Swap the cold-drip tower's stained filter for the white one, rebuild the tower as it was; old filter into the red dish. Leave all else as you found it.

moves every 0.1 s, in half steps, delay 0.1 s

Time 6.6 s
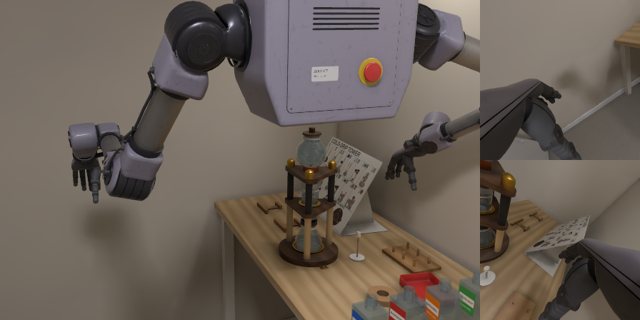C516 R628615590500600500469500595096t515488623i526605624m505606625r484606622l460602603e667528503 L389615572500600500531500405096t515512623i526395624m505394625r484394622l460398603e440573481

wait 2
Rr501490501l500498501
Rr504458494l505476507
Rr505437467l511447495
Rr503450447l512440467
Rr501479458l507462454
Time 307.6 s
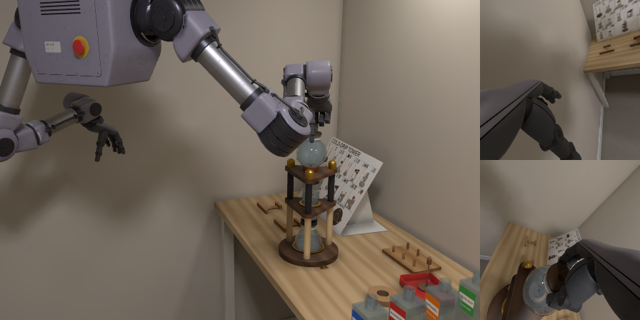C516 R555577589500600500518500598046t515514624i523576625m505576625r488543556l472540551e523552493 L383603640501600500452500412096t515512623i526395624m505394625r484394622l460398603e333569548

R500498500
R500498500
hold
hold
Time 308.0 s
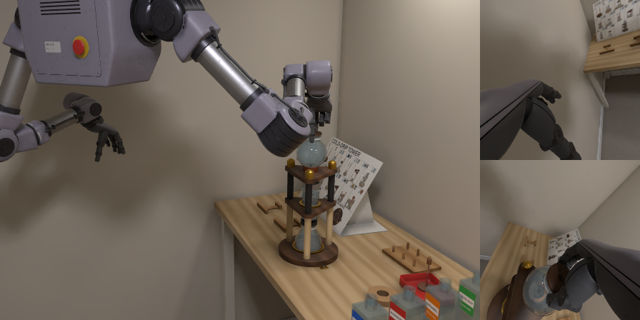C516 R555577590500600500518500598046t515514624i523576625m505576625r488543556l472540551e523552493 L383603640501600500452500412096t515512623i526395624m505394625r484394622l460398603e334569548

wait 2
R500500500t500509499i500496499m500496499
Rt500499500i500499500m500499500
Ri500501500m500501500
hold
Rt500500499i500501500m500501500
Rt500499500i500501500m500501500
Rt500495500i501505500m500506500
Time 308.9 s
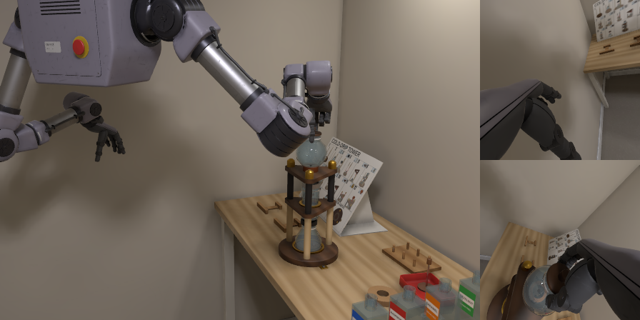C516 R555577590500600500518500598051t515512624i523578625m505578625r488543556l472540551e523552493 L383603640501600500452500412096t515512623i526395624m505394625r484394622l460398603e334569548

Rt500493500i501510500m500509500r500498504l500499504
Rt500491500i501512500m500511500r500499505
Rt500495500i501508500r500499505l500499505
Ri500503500r500499505l500499504
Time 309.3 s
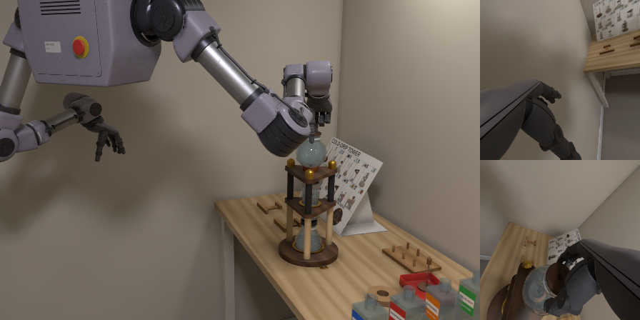C516 R555577589500600500518500598069t515504624i524589625m505588626r488542560l473539555e523552493 L383603640501600500452500412096t515512623i526395624m505394625r484394622l460398603e334569548

Rr500499505l500499504
R500498500r500499504
R500484500r500499502
R500466500
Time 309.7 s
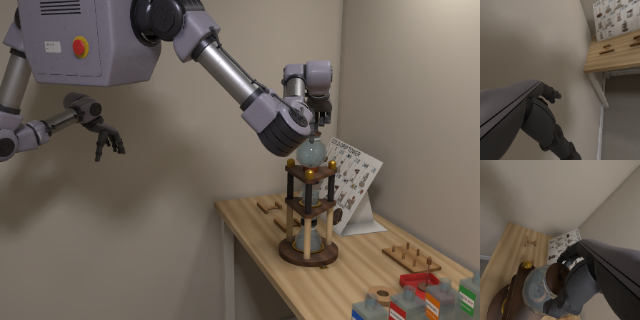C516 R555577589500600500518500598072t515503624i524590625m505590626r489541565l473538559e523552493 L383603640501600500452500412096t515512623i526395624m505394625r484394622l460398603e334569548

R501442499
R500424500
R501414501
R501412501
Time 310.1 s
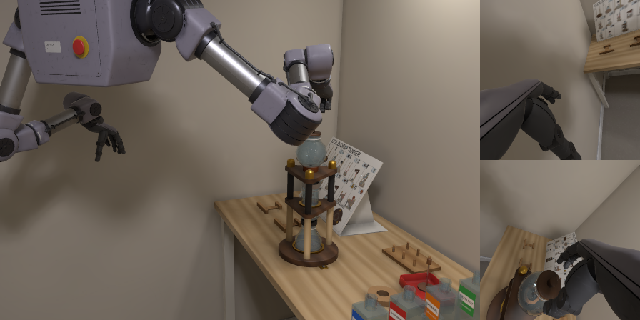C516 R555564589500600500518500598072t515503624i524590625m505590626r489540566l473538559e529545492 L383603640501600500452500412096t515512623i526395624m505394625r484394622l460398603e333569548

R500412500
R500416500
R500434500
R500452500
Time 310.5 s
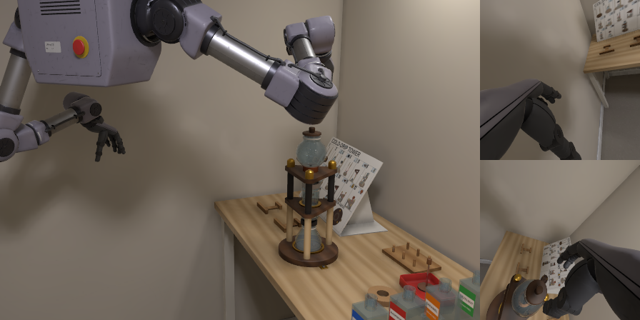C516 R555547590500600500518500598072t515503624i524590625m505590625r489540566l473538559e537534492 L383603640501600500452500412096t515512623i526395624m505394625r484394622l460398603e333569548

R500474500
hold
hold
hold
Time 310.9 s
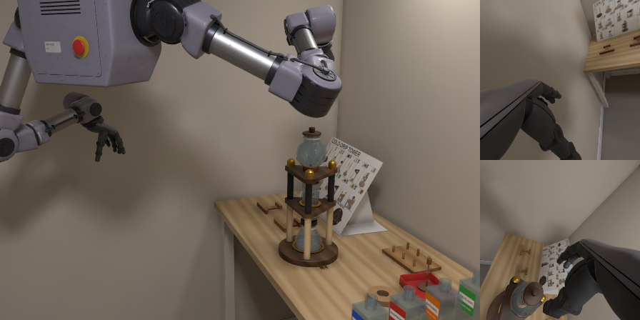C516 R555542589500600500518500598072t515503624i524590625m505590625r489540566l473538559e539530493 L383603640501600500452500412096t515512623i526395624m505394625r484394622l460398603e333569548

hold
hold
hold
hold
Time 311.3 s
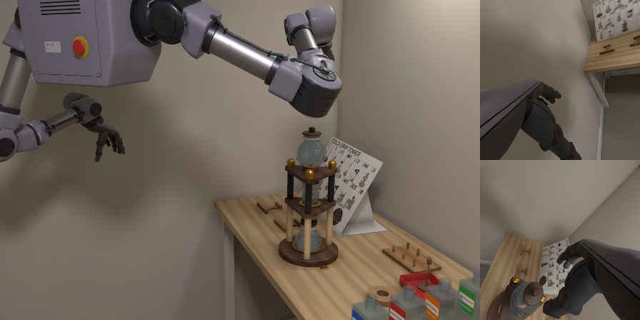C516 R555542589500600500518500598072t515503624i524590625m505590625r489540566l473538559e539530493 L383603640501600500452500412096t515512623i526395624m505394625r484394622l460398603e334569548

hold
hold
hold
hold
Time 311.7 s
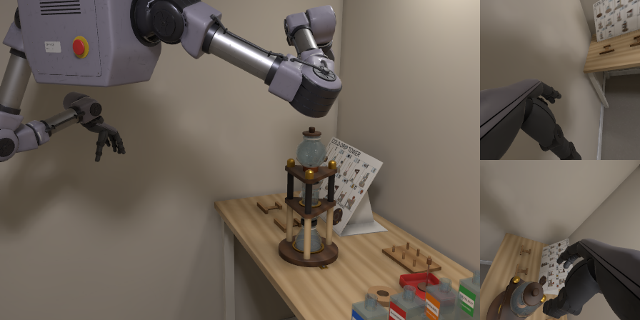C516 R555542589500600500518500598072t515503624i524590625m505590625r489540566l473538559e539530493 L383603640501600500452500412096t515512623i526395624m505394625r484394622l460398603e334569548

done
